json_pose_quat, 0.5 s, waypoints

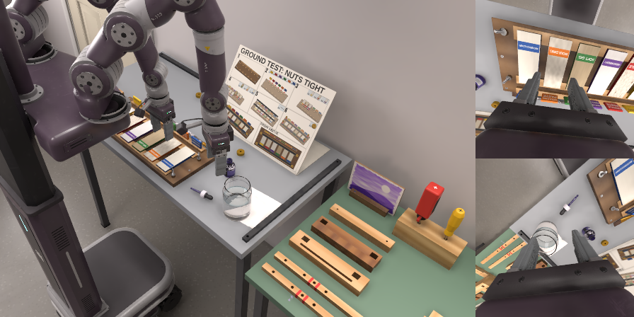R 236 -407 1005, 0 0 -100, 43 90 0, 66. L 274 -108 919, 1 0 -100, 0 100 0, 55. Base. Camera -364 -1053 1828, 54 50 -68, 70 -72 2
{"right": {"position": [0.236, -0.407, 1.005], "rotation": [0.002, 0.218, 0.976, 0.001], "gripper": 0.066}, "left": {"position": [0.274, -0.108, 0.919], "rotation": [0.003, 0.000, 1.000, 0.002], "gripper": 0.055}, "base": [0.000, 0.000, 0.000]}

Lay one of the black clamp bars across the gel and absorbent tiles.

{"right": {"position": [0.246, -0.409, 1.001], "rotation": [-0.001, 0.218, 0.976, 0.001]}, "left": {"position": [0.282, -0.111, 0.915], "rotation": [0.002, 0.000, 1.000, 0.001]}, "base": [0.084, -0.022, 0.003]}
